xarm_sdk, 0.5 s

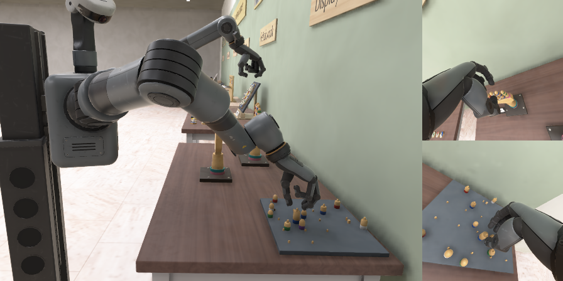R 581 -321 816, 0 1 -100, 85 -52 -1, 22, tips 17 27 124, 25 66 124, 6 66 125, -13 40 67. L 658 195 1123, 0 0 -100, -100 -3 0, 14, tips 17 -25 107, 26 -68 110, 6 -44 75, -13 -40 67. Base. Camera 130 -974 1156, 29 93 -23, 96 -29 3
right.set_servo_cartesian([580.9, -321.5, 815.5, -179.5, -0.6, 58.7])
right.set_gripper_position(196)
right.move_thumb(17.0, 27.3, 123.6)
right.move_index(25.2, 65.9, 124.5)
right.move_middle(5.6, 65.9, 124.7)
right.move_ring(-13.1, 40.3, 66.8)
left.set_servo_cartesian([658.0, 195.3, 1123.2, -180.0, 0.0, -88.2])
left.set_gripper_position(126)
left.move_thumb(17.1, -25.0, 107.3)
left.move_index(25.9, -67.8, 109.5)
left.move_middle(5.6, -43.7, 74.7)
left.move_ring(-13.1, -40.4, 66.6)
base.move(0.0, 0.0, 0.0)

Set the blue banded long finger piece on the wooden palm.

right.set_servo_cartesian([583.3, -317.4, 780.5, -179.6, -0.5, 58.7])
right.set_gripper_position(111)
right.move_thumb(17.0, 32.3, 123.6)
right.move_index(25.2, 61.9, 124.5)
right.move_middle(5.6, 60.9, 124.7)
right.move_ring(-13.1, 40.4, 66.8)
left.set_servo_cartesian([658.3, 195.4, 1122.9, -180.0, 0.0, -88.2])
left.set_gripper_position(125)
left.move_thumb(17.2, -25.0, 107.3)
left.move_index(25.6, -67.3, 109.5)
left.move_middle(5.6, -43.6, 74.6)
left.move_ring(-13.3, -40.7, 66.2)
